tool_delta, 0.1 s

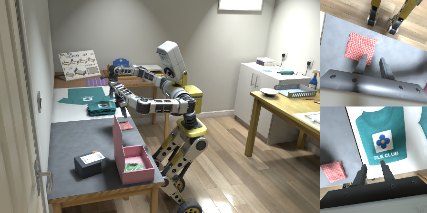R -353 795 2156, -12 99 -4, -30 0 95, 40. L -214 834 1870, 20 98 9, 40 0 -91, 36. Base. Camera 955, 2 38 93, 100 -4 0

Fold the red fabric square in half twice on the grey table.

R500490504500499500500 L504492504500495500500 B500500500
